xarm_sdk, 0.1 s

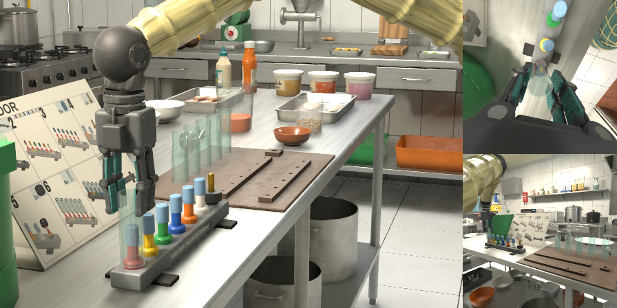R 885 154 1026, -2 0 -100, -92 40 1, 37. Base. Camera 803 1325 1388, -6 -97 -24, -100 7 -1
arm.set_servo_cartesian([884.6, 154.3, 1025.6, 179.2, -0.6, -113.4])
arm.set_gripper_position(280)
base.move(0.0, 0.0, 0.0)

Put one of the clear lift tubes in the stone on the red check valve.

arm.set_servo_cartesian([884.9, 154.1, 1019.4, 179.3, -0.6, -113.4])
arm.set_gripper_position(0)
base.move(0.1, 0.1, 0.0)
